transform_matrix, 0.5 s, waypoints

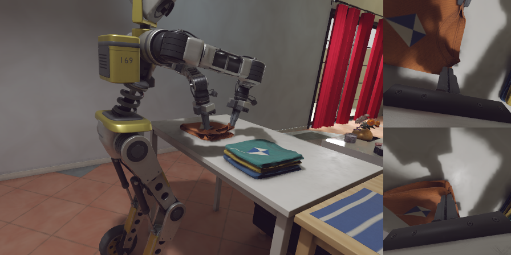R 464 -109 828, -28 1 -96, -4 -100 0, 2. L 307 -103 827, 27 -1 -96, -4 -100 0, 2. Base. Camera -388 -944 1130, 56 78 -28, 82 -57 6
right matrix: 0.961 -0.036 -0.275 0.464 -0.035 -0.999 0.008 -0.109 -0.275 0.002 -0.961 0.828; gripper: 0.002
left matrix: 0.961 -0.038 0.274 0.307 -0.038 -0.999 -0.006 -0.103 0.274 -0.004 -0.962 0.827; gripper: 0.002
base: 0.000 0.000 0.000

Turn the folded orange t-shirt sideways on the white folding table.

right matrix: 0.961 -0.036 -0.275 0.464 -0.035 -0.999 0.008 -0.112 -0.275 0.002 -0.961 0.822; gripper: 0.000
left matrix: 0.961 -0.038 0.274 0.307 -0.038 -0.999 -0.007 -0.105 0.274 -0.004 -0.962 0.822; gripper: 0.000
